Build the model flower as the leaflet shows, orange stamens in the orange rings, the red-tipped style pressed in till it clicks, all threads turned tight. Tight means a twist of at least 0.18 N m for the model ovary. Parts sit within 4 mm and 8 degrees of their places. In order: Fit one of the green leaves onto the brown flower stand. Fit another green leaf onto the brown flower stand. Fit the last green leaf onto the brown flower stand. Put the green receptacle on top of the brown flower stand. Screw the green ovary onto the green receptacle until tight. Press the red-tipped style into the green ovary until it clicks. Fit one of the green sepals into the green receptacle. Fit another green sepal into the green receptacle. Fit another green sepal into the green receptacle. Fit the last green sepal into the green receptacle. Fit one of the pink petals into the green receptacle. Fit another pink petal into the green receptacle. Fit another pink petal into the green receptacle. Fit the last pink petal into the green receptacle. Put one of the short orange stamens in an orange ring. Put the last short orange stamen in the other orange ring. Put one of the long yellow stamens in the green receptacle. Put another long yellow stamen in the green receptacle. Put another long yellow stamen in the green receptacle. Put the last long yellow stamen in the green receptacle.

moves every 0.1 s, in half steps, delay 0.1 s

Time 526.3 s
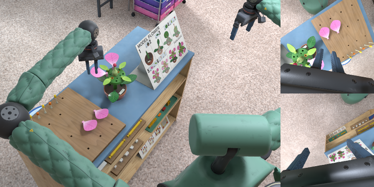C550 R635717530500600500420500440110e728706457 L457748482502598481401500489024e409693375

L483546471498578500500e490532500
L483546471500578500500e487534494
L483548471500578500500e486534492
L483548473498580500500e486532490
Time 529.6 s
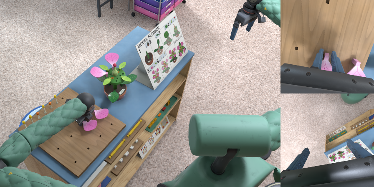C550 R635717530500600500420500440110e728706457 L442814458482598513558500582024e390729345

hold
hold
L500496498
L500490498
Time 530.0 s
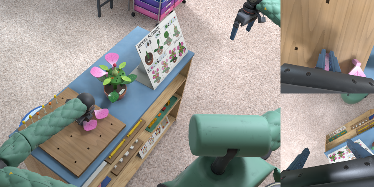C550 R635717530500600500420500440110e728706457 L442815458482598512558500582012e390729345

L500482498
L500476498
L500472498
L500460498e500480502
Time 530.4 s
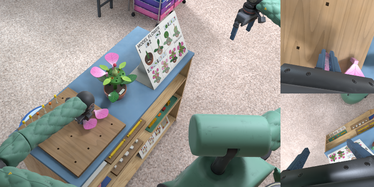C550 R635717530500600500420500440110e728706457 L442811458482598512558500582012e390728345

L502442498e503472506
L504418501500504500500e505460507
L509400506500508500500
L518388519500514500500
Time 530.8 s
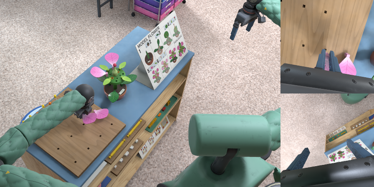C550 R634717529500600500420500440110e728705457 L443797459482598513559500580012e390721344

L526384530500520498500
L536388540498524498500e520450545
L543392547498526498500e526446556
L548396550500528500500
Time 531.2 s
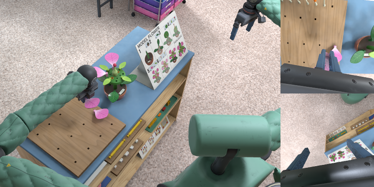C550 R635717529500600500420500440110e728706457 L449773466485598515571500570012e393710348

L546396551500528500500
L546394551500528498500
L546396553500528498500e538458564
L553402559500528500500e546456573
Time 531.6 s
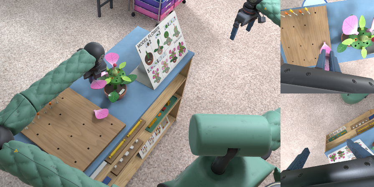C550 R635717530500600500420500440110e728706457 L460751478490598517585500553012e398700359

L558420565498526500500e549468583
L568454575498528498500e556488598
L574490584500528498500e559506603
L569540579500522500500e554528598
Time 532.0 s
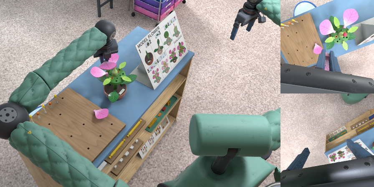C550 R635717529500600500420500440110e728705457 L473737494494598516594500534012e408692375

L554572563502518500500e541544580
L533598537502512500500e522558557
L512606510e506562531
L502598498502502500500e500558520
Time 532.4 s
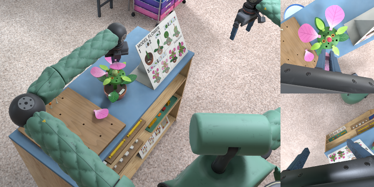C550 R635717530500600500420500440110e728706457 L483754506496599517597500524012e416699390

L499576496e501544516
L500556498
L502540498
L501530496
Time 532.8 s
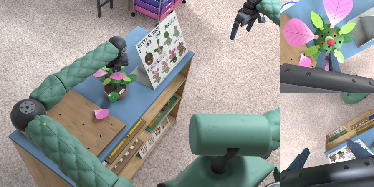C550 R635717529500600500420500440110e728705457 L484770507496598517597500523012e415708392

L499516496
hold
hold
hold
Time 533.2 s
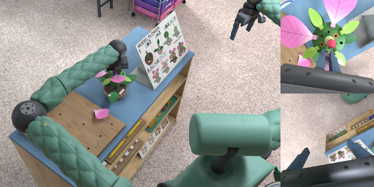C550 R635717530500600500420500440110e728705457 L484774506496598517597500523012e415711392

L500498498
hold
L500506498
L499512496
L499514496
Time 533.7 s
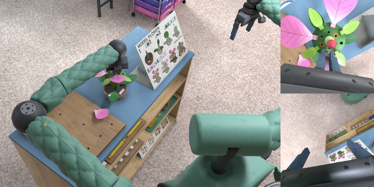C550 R635717530500600500420500440110e728706457 L484774507496598517597500523012e415711392

L499510496
L499510496
L500512498
L500512498
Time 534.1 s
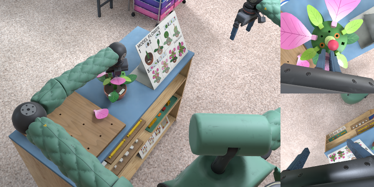C550 R635717530500600500420500440110e728706457 L484778506496598517597500523012e414713392

L500510498
L500504498500500500500
L500500498
hold
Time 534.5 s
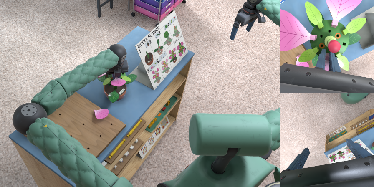C550 R635717529500600500420500440110e728706457 L484780506496598517597500523012e414715393

hold
L500498498500500500510
L500498498500500500507
hold
hold
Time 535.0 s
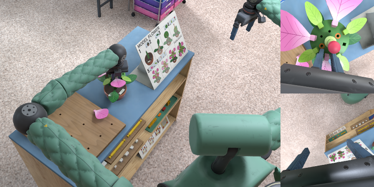C550 R635717530500600500420500440110e728706457 L484781507496599516597500523019e415715393

L499492496
L499484496e508496509
L499472496e507488507
L500456498e510484508
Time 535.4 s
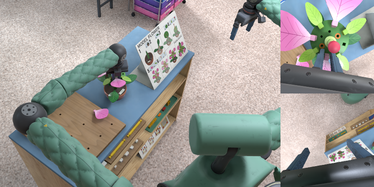C550 R635717530500600500420500440110e728706457 L484780506496599517597500523019e415714393

L500434498e509474504
L501414496e511466504
L497392492500498500505e510458500
L490382488500494500500e509450494
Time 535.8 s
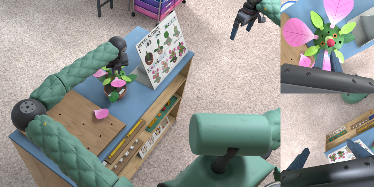C550 R635717530500600500420500440110e728706457 L484767507496598517597500523019e415707392

L472384470502488500500e498448476
L449404444502478500500e479456451
L431436423502470500500e464474433
L419480411500466500500e456494425
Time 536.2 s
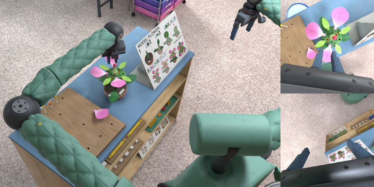C550 R635717530500600500420500440110e728706457 L478744500494598517595500532024e413695383

L422528415500466502500e454514427
L437570430500466502500e462532446
L455598451500466502500e472544470
L470618467500464502500e482552491
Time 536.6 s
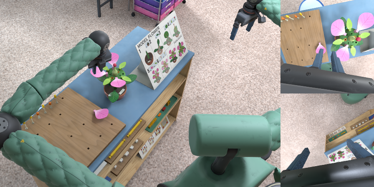C550 R634716529500600500420500440110e728706457 L462748483489598517584500555024e402696366

L480620477500466502500e489554504
L482620477502466502500e491556508
L484622479502470502500e491558508
L489622484502480500500e497562517
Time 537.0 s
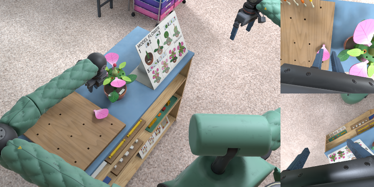C550 R635717530500600500420500440110e728706457 L456774478484598514566500575024e398707363

L494610491500488500500
L499590496
L500568498
L500550498
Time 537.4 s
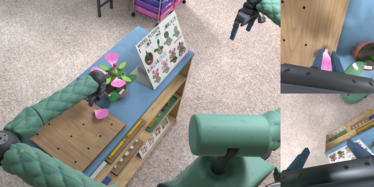C550 R634717530500600500420500440110e728706457 L455798476483598512558500582024e397719365

L501534496
L501522496
L500512498e507506515
hold
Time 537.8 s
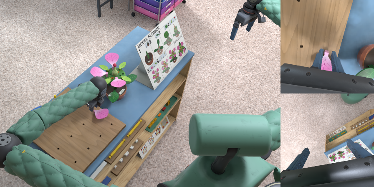C550 R635717529500600500420500440110e728706457 L455807476483598512558500582024e397724366

hold
hold
hold
L499508496
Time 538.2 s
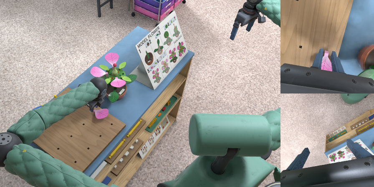C550 R635717530500600500420500440110e728706457 L455808476482598512558500581024e398723366

L499520496502500500500
L499524496
L499518496
L502514498
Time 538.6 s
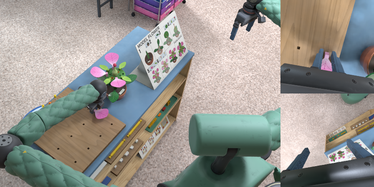C550 R634717530500600500420500440110e728706457 L455812476483598513558500581024e397726366

L502510498
L500506498
L497502496500500500476
hold
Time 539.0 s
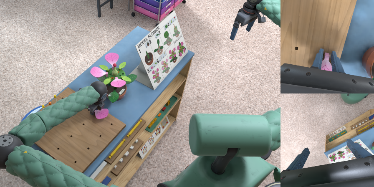C550 R635717530500600500420500440110e728706457 L455815476483598513558500581024e398727367

hold
hold
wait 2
L500496498
L500490498
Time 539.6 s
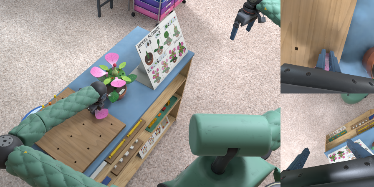C550 R635717530500600500420500440110e728706457 L455815476483598513558500581012e397727366

L500482498
L500476498
L500472498
L500460498
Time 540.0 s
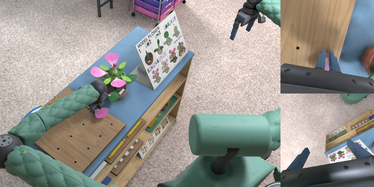C550 R635717530500600500420500440110e728706457 L455812476483598513558500581012e397726366

L502440498e502470502
L502416498e504456501
L501398496e504452497
L499384496e506448497
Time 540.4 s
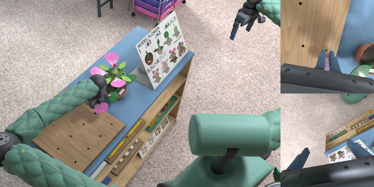C550 R634717530500600500420500440110e728706457 L455800476483598513558499581012e397719365

L500372498e508444499
L502376500500496500500e511448502
L508374509500492500500e519446517
L525386528498480500500e532446543
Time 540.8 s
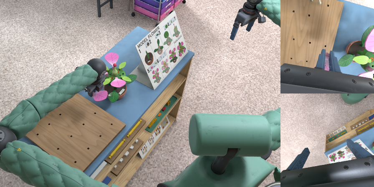C550 R635717529500600500420500440110e728706457 L455774476482598513557499582012e398707362

L543396547498468498500e547448571
L553408559500460498500e560450587
L558414565500456498500e567454590
L561420566500456498500e574460592
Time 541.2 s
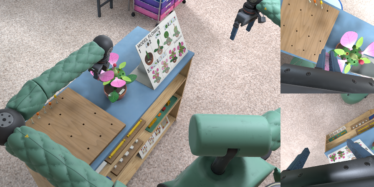C550 R635717530500600500420500440110e728706457 L464751486481598508538500593012e407694374

L563424570502456498500e580464595
L569452577502454498500e587480600
L574492582500454498500e592500605
L569538577500458498500e583524599
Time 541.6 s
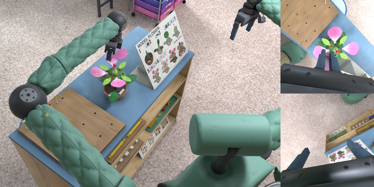C550 R635717529500600500420500440110e728706457 L477737502481598501505500600012e423685392

L556572563502464498500e564546584
L531598535504476499500e535558557
L513608514502488500500e515564538
L502594500e504556524
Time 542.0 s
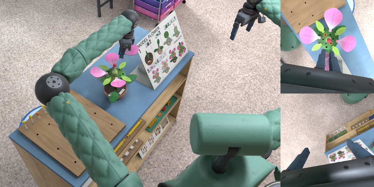C550 R635717530500600500420500440110e728706457 L490751516483598496478500598012e435692407

L501576496e506548521
L501558496e505542517
L502540498e507532515
L500526498
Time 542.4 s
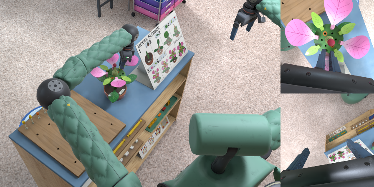C550 R634717529500600500420500440110e728706457 L490769517483598496477500597012e434701410

L500516498
L499508496
hold
hold
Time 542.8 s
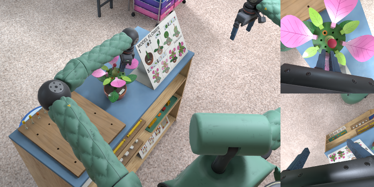C550 R635717530500600500420500440110e728706457 L490774517483598496477500597012e434703410

hold
L502504498
L502510498
L500512498
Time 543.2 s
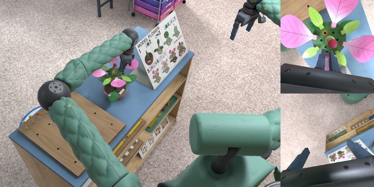C550 R635717529500600500420500440110e728706457 L490775517483598496477500597012e434704411

L499510496502500500500
L499512496
L499512496
L500510498
